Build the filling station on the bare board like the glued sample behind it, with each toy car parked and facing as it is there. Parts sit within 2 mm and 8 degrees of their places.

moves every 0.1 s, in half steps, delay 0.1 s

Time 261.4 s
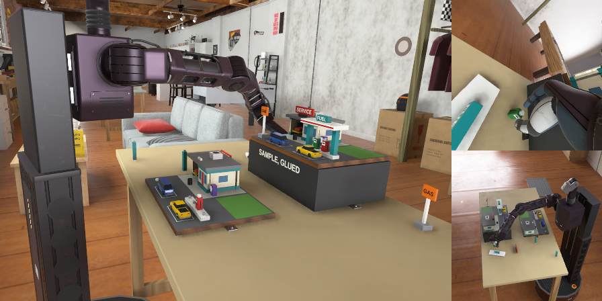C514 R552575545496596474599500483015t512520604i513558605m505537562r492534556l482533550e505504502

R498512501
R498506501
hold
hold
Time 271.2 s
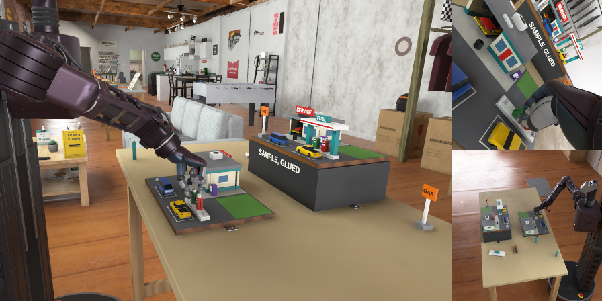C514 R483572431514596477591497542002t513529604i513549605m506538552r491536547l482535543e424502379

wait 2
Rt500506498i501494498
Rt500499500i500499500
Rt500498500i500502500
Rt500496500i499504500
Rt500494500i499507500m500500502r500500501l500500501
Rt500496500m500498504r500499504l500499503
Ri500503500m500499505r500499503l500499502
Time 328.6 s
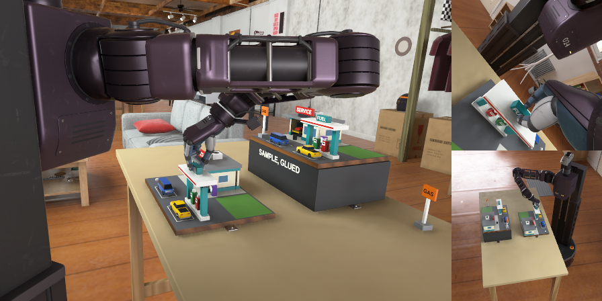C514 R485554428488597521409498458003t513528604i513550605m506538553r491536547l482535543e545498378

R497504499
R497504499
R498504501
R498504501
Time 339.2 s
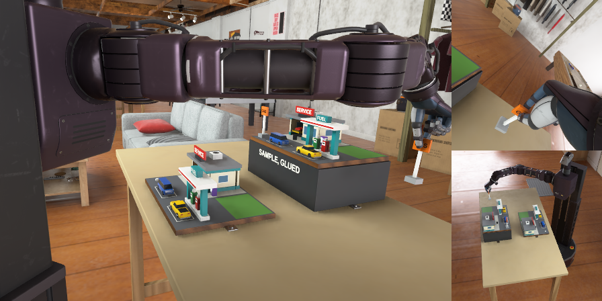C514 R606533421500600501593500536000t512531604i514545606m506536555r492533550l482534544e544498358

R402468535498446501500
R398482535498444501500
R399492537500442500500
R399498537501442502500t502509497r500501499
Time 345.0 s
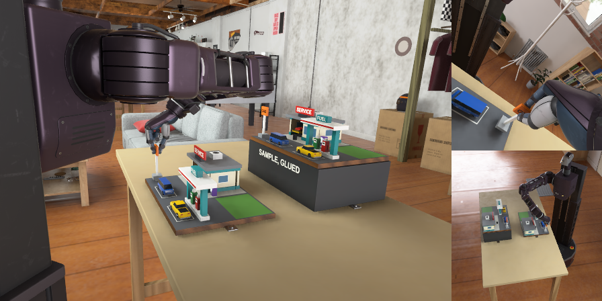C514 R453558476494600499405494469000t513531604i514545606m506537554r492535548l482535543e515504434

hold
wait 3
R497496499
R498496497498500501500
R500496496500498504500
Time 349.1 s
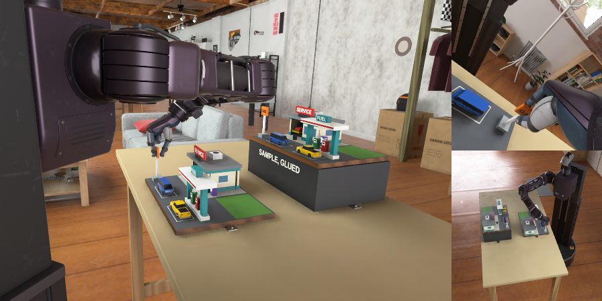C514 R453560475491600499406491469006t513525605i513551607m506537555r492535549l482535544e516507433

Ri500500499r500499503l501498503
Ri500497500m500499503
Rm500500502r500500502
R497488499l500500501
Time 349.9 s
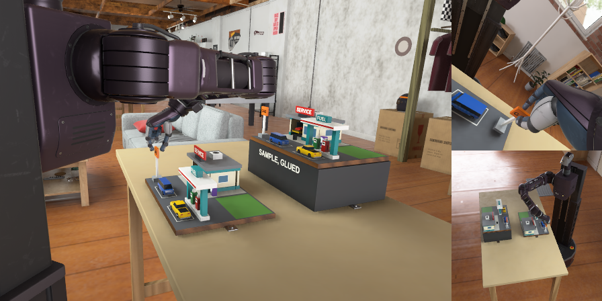C514 R453555475491600499405491469007t513525605i513553605m506537562r492534555l482532549e516505433

R499442498500504500500
R501430495500512500500l500501501
R506418490500522500500e522448478
R514408480500532500500e536438461
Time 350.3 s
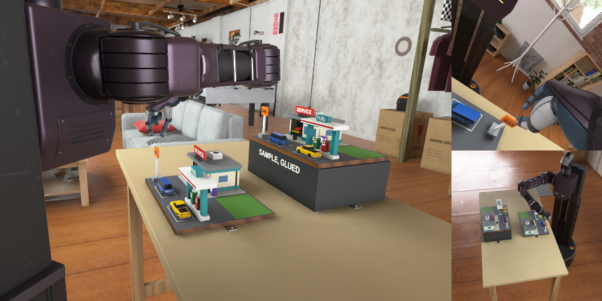C514 R454543474491600499404491473007t513525605i513553605m506537562r492534555l482532550e518498432

R524404470500538500500e546436444
R536414454500542500500e558444423
R550430439500544500500e564454406
R561456429498542501500e567470391
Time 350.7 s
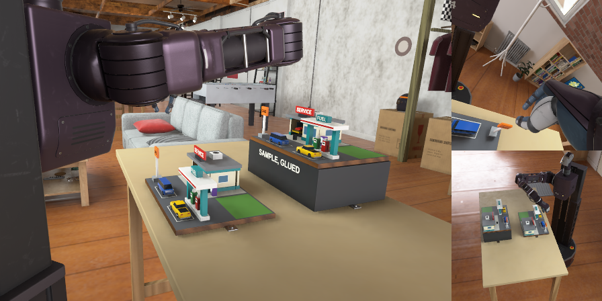C514 R459526468491600502400491498007t513525605i513553605m506537562r492534555l482533550e526486421

R568478422498542501500
R567496423498540501500
R561502429499536498500
R548506443499526498500
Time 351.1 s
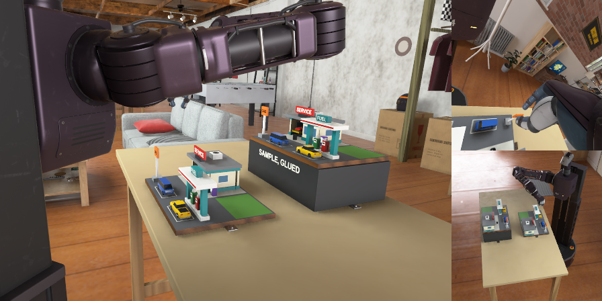C514 R473522454491600504404490526007t513525605i513553605m506537562r492534555l482533550e538483399

R535508460499516498500
R520510475
R511506487498504501500
R505504493
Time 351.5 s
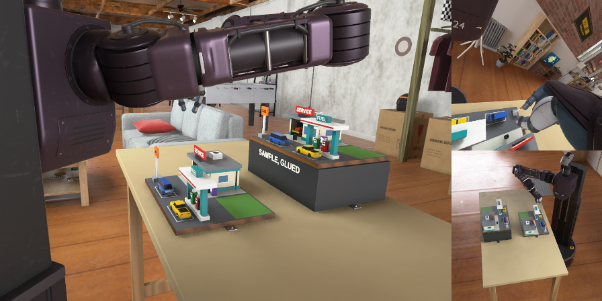C514 R479524446492600505407491536007t513525605i513553605m506537562r492534555l482533550e543486385

hold
hold
hold
hold
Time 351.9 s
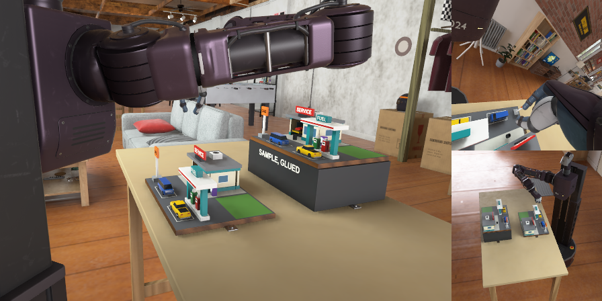C514 R480524445492600505407491537007t513525605i513553605m506537562r492534555l482533550e543487383

hold
hold
hold
hold
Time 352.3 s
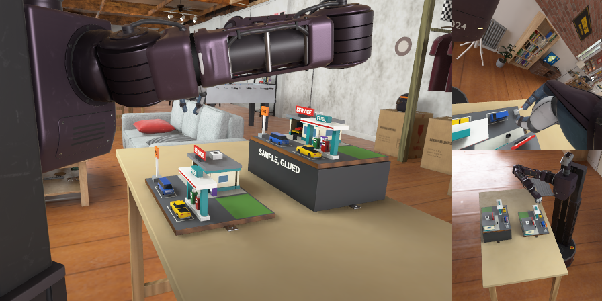C514 R480524445492600505407491537007t513525605i513553605m506537562r492534555l482533550e543487383

hold
hold
hold
hold
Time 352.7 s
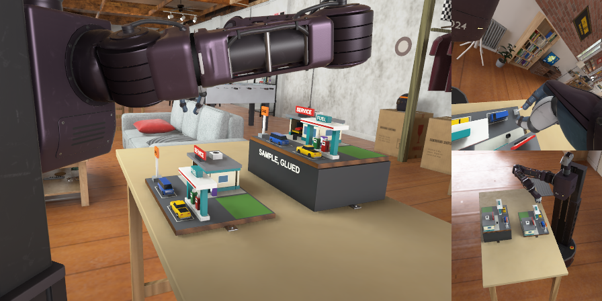C514 R480524445492600505407491537007t513525605i513553605m506537562r492534555l482533550e543487383

done
